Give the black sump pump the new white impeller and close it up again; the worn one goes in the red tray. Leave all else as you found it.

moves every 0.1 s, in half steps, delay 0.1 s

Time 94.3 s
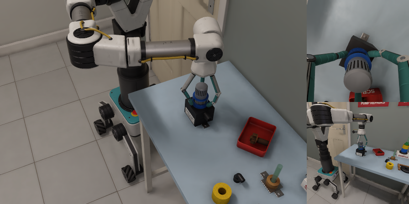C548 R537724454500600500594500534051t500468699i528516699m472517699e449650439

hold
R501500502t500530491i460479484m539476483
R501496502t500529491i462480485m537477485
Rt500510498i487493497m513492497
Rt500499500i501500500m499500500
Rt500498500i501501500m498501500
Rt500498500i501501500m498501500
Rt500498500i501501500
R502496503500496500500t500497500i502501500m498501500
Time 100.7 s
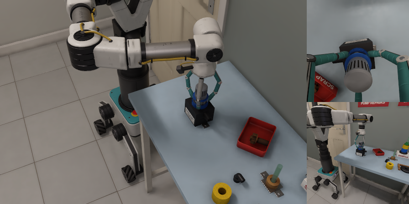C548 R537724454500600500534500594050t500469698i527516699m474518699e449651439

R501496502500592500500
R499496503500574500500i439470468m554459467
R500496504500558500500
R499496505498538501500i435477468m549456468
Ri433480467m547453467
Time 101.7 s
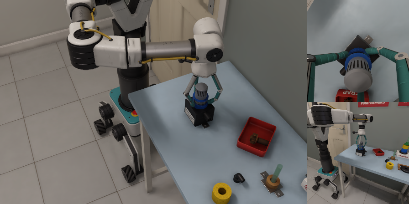C548 R536724454500600500581500558050t500469698i531508699m478523699e449650439

R502496503500528500500t501546482i432490469m544443466
R502496503500534500500t501546482i432492469m543442466
Rt501546482i432494469m542441465
Rt501546481i432497469
Rt501545482
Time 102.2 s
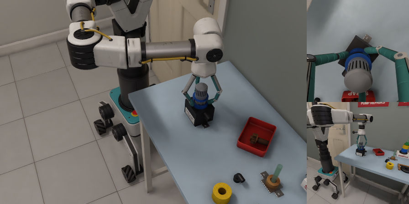C548 R536725454500600500588500547050t500470698i531505698m481526698e449650439

R504496502499506498500
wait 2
Rt501534488i443494478m535450476
Rt500512497i480499496m514486496
Rt500499500i501500500m500501500
Ri501501500m499501500
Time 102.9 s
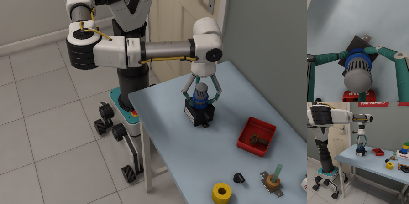C548 R536724454500600500589500546051t500469698i531504698m481526699e449650439

R502496503t500499500i500502500m497500500
Rt500499500i500503500m497500500
Rt500496500i503507500m493501500
Rt500494501i503509501m491497501
Rt500494501i500511501m491494501
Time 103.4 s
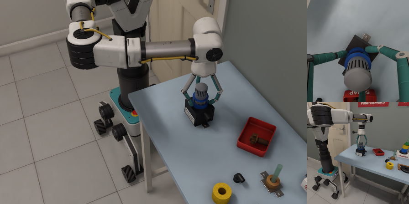C548 R537724454501600500589500545059t500465698i535507699m477528699e449650439

Rt500498501i498508501m494493501
R499496503t500498501i500506500m494497500
R499484503t500493501i506506500m491502500
R499464503t500487500i511508500m487506500
R501430502t500486500i512507500m487506500
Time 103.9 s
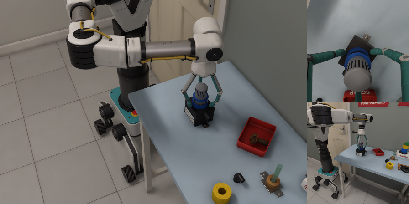C548 R537724454500600500589500545071t500458700i537520699m464522700e449650439

R499398503i508505500m492504500
R497374506496494498500
R493368511493486492500
R482386517483466482500
R470410524471448471500t500497500i503502500m497502500
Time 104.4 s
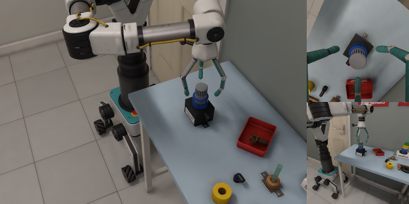C548 R536705454502600498588499547099t500444700i548528700m452528700e448641441

R462438529458432464500t500492500i508504500m492505500
R456454535449424465500t500487500i511506500m488507500
R456466535441422467500e385484502
R457470537436424470500e389490505
R458474536434428474500e397494509
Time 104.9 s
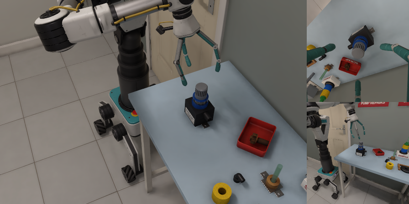C548 R531691458529593478560501580123t500431700i559534700m441534700e429635440

R460476535434436478500e408496512
R468480528443450485500e424500509
R477484520456464489500e446500511
R487490514474480495500
R496494509487490498500
